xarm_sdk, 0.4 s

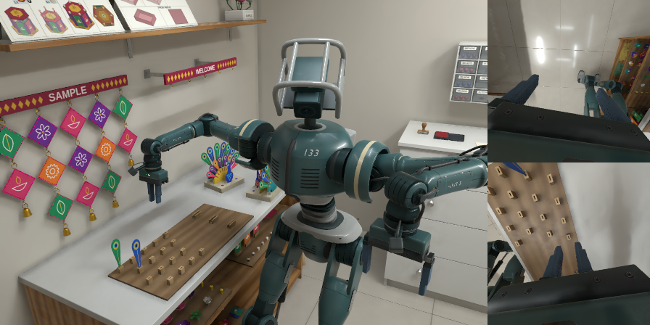R 279 -530 952, 8 2 -100, 11 -99 -1, 24. L 361 408 1081, 0 0 -100, 0 -100 0, 110. Base. Camera 1085 607 1632, -71 -60 -37, -63 77 -3
right.set_servo_cartesian([278.7, -530.1, 952.0, -179.2, -4.6, 6.4])
right.set_gripper_position(186)
left.set_servo_cartesian([361.4, 408.2, 1080.7, 180.0, 0.0, 0.0])
left.set_gripper_position(850)
base.move(0.0, 0.0, 0.0)

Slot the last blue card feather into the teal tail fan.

right.set_servo_cartesian([367.2, -474.4, 946.5, -179.4, -10.0, 8.3])
left.set_servo_cartesian([361.6, 408.4, 1080.8, 180.0, 0.0, 0.0])
base.move(-0.1, 0.0, 0.0)
